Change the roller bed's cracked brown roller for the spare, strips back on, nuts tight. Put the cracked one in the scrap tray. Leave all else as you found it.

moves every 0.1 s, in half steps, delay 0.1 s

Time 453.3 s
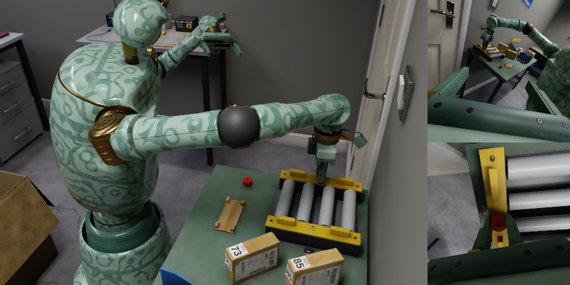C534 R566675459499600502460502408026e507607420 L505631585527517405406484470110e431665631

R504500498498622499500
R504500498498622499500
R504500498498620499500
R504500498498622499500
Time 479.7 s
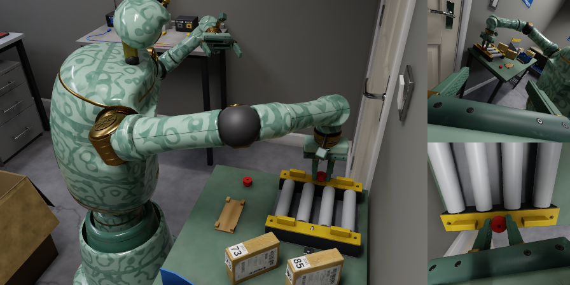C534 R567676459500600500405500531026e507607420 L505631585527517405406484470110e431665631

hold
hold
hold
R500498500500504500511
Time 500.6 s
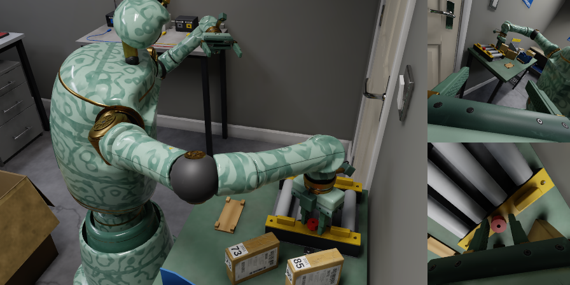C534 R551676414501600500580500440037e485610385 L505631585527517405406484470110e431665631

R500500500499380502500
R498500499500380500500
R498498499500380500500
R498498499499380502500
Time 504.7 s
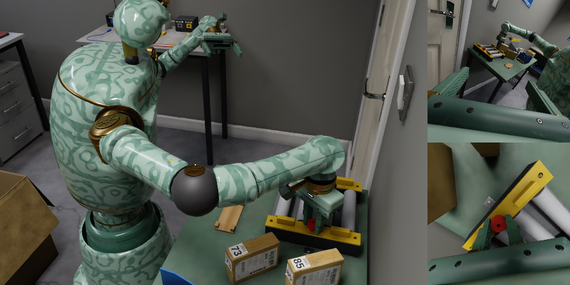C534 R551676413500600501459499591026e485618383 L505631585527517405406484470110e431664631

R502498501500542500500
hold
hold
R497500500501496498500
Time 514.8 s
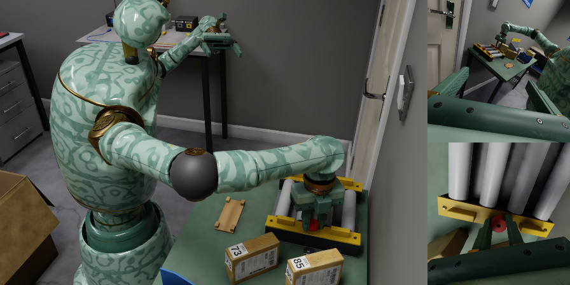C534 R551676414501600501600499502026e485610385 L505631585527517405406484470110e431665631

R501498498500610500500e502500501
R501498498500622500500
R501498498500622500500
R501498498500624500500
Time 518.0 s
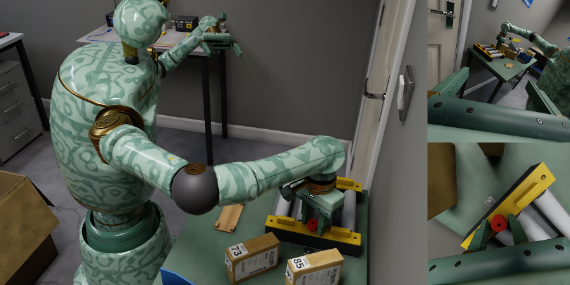C534 R551676413501600500441500580037e486617384 L505631585527517405406484470110e431664631

hold
R498492499
R498480499
R497466500501498498500
R493452502500494497500
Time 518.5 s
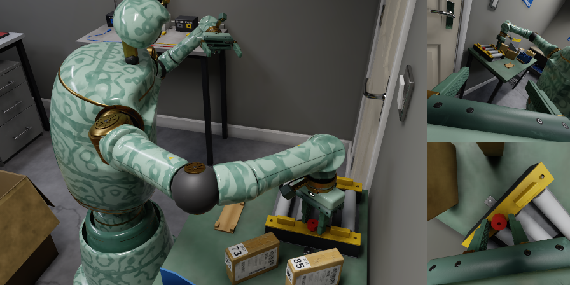C534 R551673413501600500441500581037e485616383 L505631585527517405406484470110e431664631

R486446504497486492540
R476450506495474485540
R462452509490460478526
R447444512484446470500
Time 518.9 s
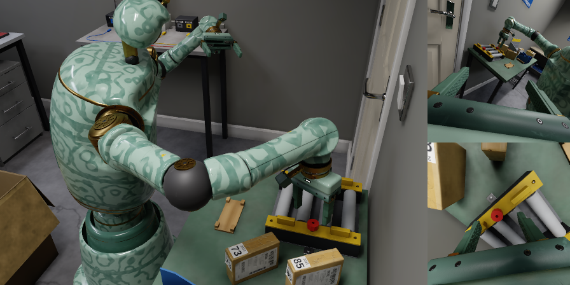C534 R548663414509600499430507571080e478612379 L505631585527517405406484470110e431664631

R441440515478438467500
R440440517474438469500
R451450513477452475500
R466466508483468483500
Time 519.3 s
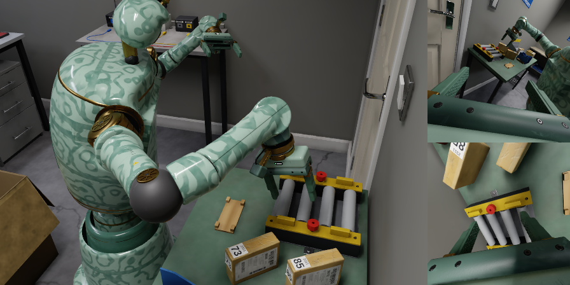C534 R536651417534594492413535534080e465611372 L505631585527517405406484470110e431664631

R480480504489480491500
hold
hold
hold
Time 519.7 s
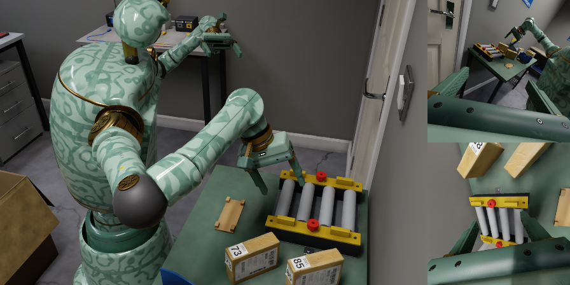C534 R533648418541590490412543521080e463611371 L505631585527517405406484470110e431664631

hold
hold
hold
hold
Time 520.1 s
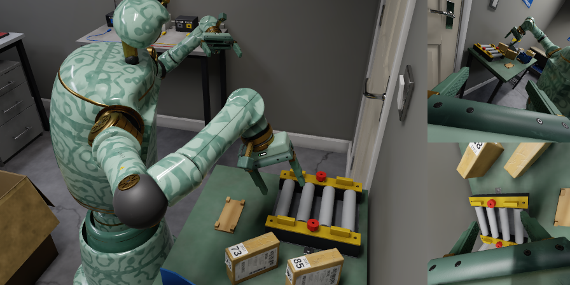C534 R533648418541591490412542521080e463611371 L505631585527517405406484470110e431664631

hold
hold
hold
hold
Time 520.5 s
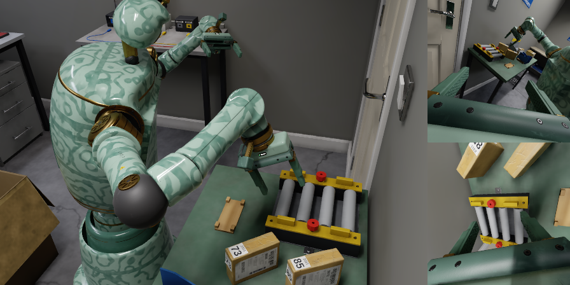C534 R533648418541591490412542521080e463611371 L505631585527517405406484470110e431664631

done
